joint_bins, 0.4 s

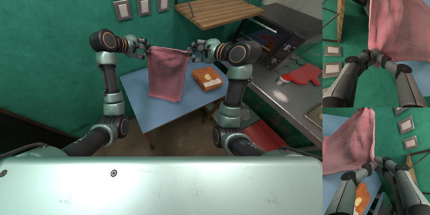R joints 27 7 120 36 -86 10, 617 -144 394, 75 50 -44, 56 -12 82, 0, tips 0 -7 146, 12 3 146, -12 2 147. L joints 35 -8 104 26 -89 -11, 663 70 371, 64 -56 -53, -56 12 -82, 0, tips 0 8 146, 12 -2 147, -12 -8 147. Torso joints 771. Base. Head 0 60. Camera 121 -1 715, 50 0 -87, 0 -100 0

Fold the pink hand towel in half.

128 128 128 128 128 128 0 128 128 128 128 128 128 128 128 128 129 128 127 128 129 128 0 128 128 128 128 128 128 128 128 128 128 128 128 128 128 128
